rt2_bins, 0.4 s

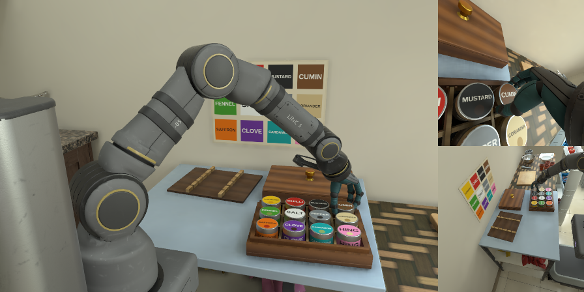R 470 -376 60, -1 0 -100, 76 -65 0, 46, tips 13 8 105, 18 67 106, 3 67 105. Base. Camera -365 -323 478, 91 29 -30, 29 -95 -3

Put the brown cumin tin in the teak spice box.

0 135 131 148 128 128 129 63 128 123 128 128 135 128 128 135 128 128 128 128
